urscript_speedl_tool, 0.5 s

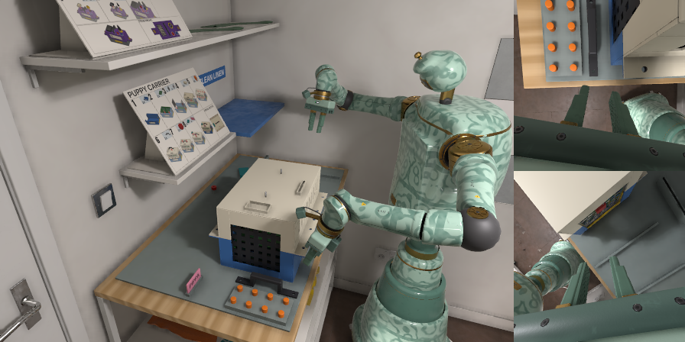R 229 486 1343, -18 97 -18, -71 0 70, 31. L 146 677 788, -29 94 19, 57 1 82, 31. Base. Camera 1728, -1 45 89, 100 1 0

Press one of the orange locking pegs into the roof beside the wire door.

speedl(in_tool([0.000, 0.000, 0.000, 0.00, 0.00, 0.00]), a=5) # right
rq_move(184) # right
speedl(in_tool([-0.003, -0.103, 0.180, 0.14, 0.02, -0.37]), a=5) # left
rq_move(184) # left
set_base([0.000, 0.000, 0.000])
